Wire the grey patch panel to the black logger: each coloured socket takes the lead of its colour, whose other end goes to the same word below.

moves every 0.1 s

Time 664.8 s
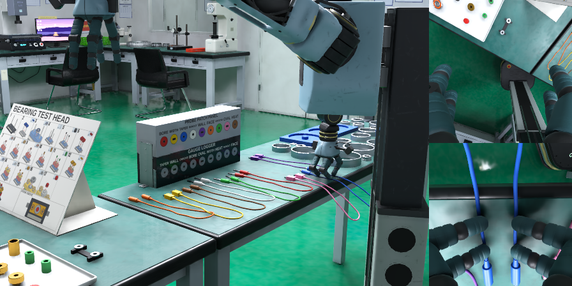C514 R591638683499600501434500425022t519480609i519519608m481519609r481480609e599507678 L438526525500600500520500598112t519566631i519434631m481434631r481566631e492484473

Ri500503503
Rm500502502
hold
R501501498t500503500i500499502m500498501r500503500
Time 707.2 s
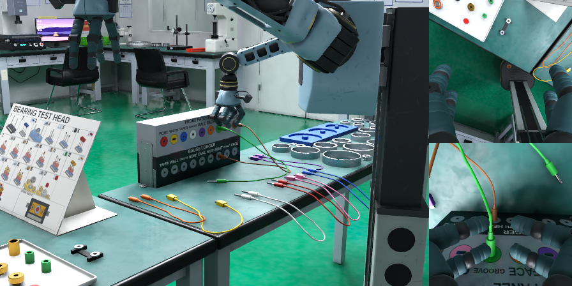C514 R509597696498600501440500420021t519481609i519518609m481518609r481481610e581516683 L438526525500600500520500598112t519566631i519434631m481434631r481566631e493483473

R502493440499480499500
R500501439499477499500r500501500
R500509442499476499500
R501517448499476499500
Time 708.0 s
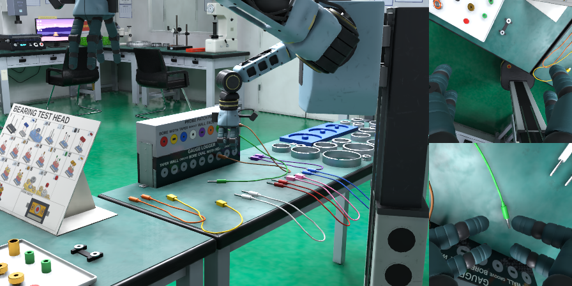C514 R509612667501600500488500401021t519481609i519519609m481518609r481482609e576521684 L438526525500600500520500598112t519566631i519434631m481434631r481566631e492483473

R502551496499483500500
R502542498500488500500
R502526499
R501513499500497501500
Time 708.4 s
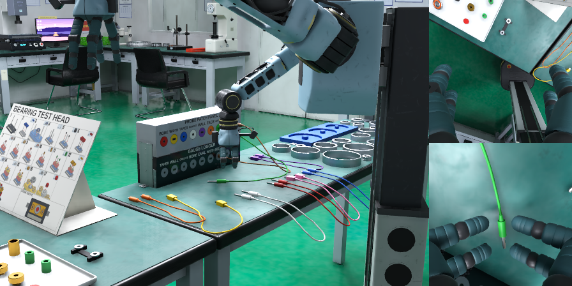C514 R509625667501600499501499400021t519481609i519519609m481518609r481482609e571528683 L437526525500600500520500598112t519566631i519434631m481434631r481566631e493483473

hold
hold
hold
R502512499501497499500
R502524498501494498500
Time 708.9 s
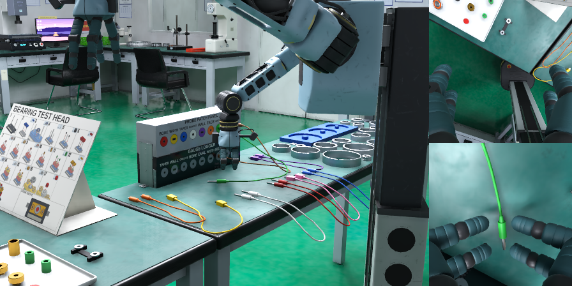C514 R509626667501600499502499400021t519481609i519519609m481518609r481482609e571528683 L438526525500600500520500598112t519566631i519434631m481434631r481566631e492483473

R503532498501493498500e484514496
R502530499501495499500t500505500i500495500m500495500r500505500
R501523500
R502517499t500505500i500495500m500495500r500505500
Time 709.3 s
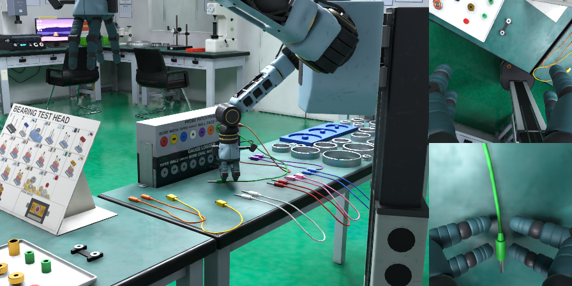C514 R510636666503600500509500400015t519485609i519516609m481515609r481485610e566533681 L437526525500600500520500598112t519566631i519434631m481434631r481566631e493484473

R501509499t500505500i500495500m500495500r500505500
R501504499t500505500i500495500m500495500r500505500
Rt500505500i500495500m500501500r500499500
Rt500505500i500495500m500501500r500499500
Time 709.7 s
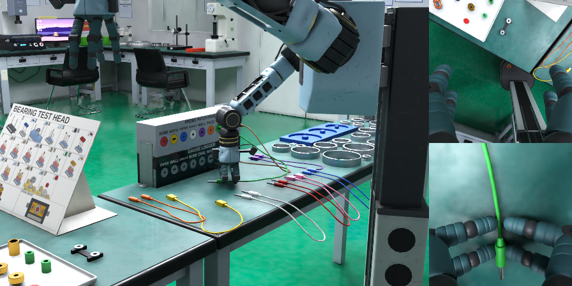C514 R510638666502600500509500400004t519490609i519510609m481512609r481488609e565534681 L438526525500600500520500598112t519566631i519434631m481434631r481566631e492483473

R501503500500500499500t500505500i500495500
Rt500505500i500495500
Rt500505500i500495500
Rt500503498i500496497m500496499r500504499
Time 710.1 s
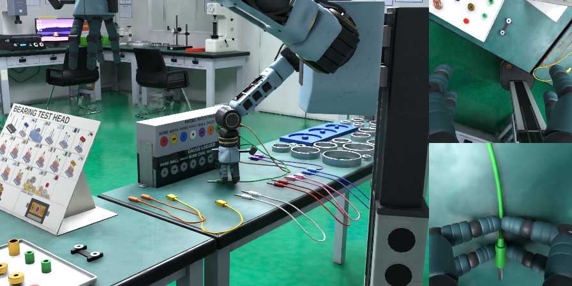C514 R510638666503600501509500400000t519494610i519508610m481513609r481487609e565534681 L438526525500600500520500598112t519566631i519434631m481434631r481566631e492484473

Rt500507494i500489491m500489493r500511493
Rt500511489i500483484m500483486r500517486
Rt500512489i500482483m500483486r500517486
hold
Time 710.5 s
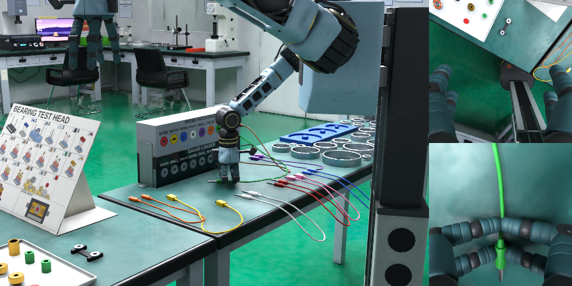C514 R510639666502600500509500400000t519496608i519506608m481511607r481489607e565534681 L437526525500600500520500598112t519566631i519434631m481434631r481566631e492484473

Ri500483485
hold
R502496499
R502486499
R501471499500502500500
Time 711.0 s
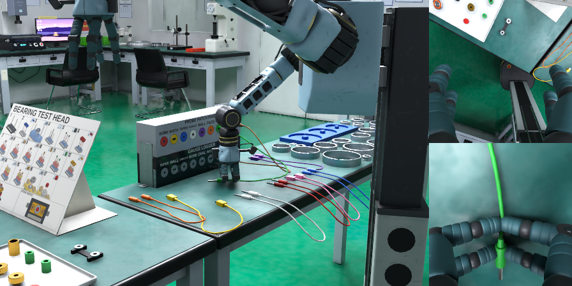C514 R510637666503600500509500400000t519496608i519506608m481511607r481489607e565533681 L437526525500600500520500598112t519566631i519434631m481434631r481566631e492484473

R500455500500506500500
R500443499500512501500
R500437499500518501500
R498435498500523501500
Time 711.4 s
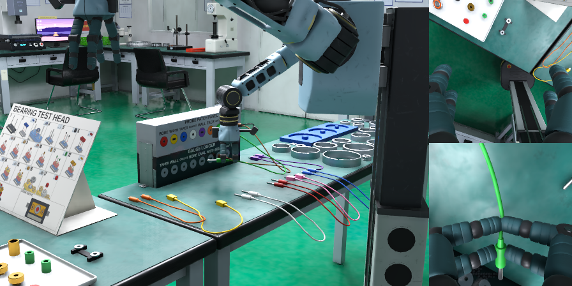C514 R510619666501600500495500400000t519496608i519506608m481511607r481489607e572526683 L438526525500600500520500598112t519566631i519434631m481434631r481566631e493483473

R494436497500526501500
R483452492500527501500
R468479486500528501500
R459510483500528501500
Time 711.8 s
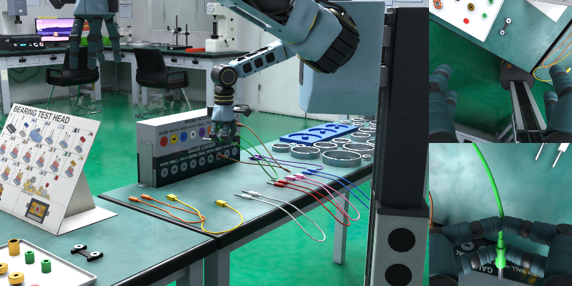C514 R503605664500600500465500406000t519496608i519506608m481511607r481489607e574522684 L438526525500600500520500598112t519566631i519434631m481434631r481566631e492484473

R457533483500528501500
R463545489501525501500
R473551495501522502500
R482548500501516502500e473523488
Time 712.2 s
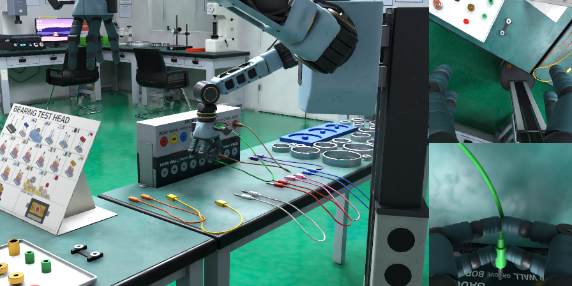C514 R491620661500600501440501420000t519496608i519506608m481511607r481489607e560532681 L437526525500600500520500598112t519566631i519434631m481434631r481566631e493483473

R489542503
R494531504
hold
hold
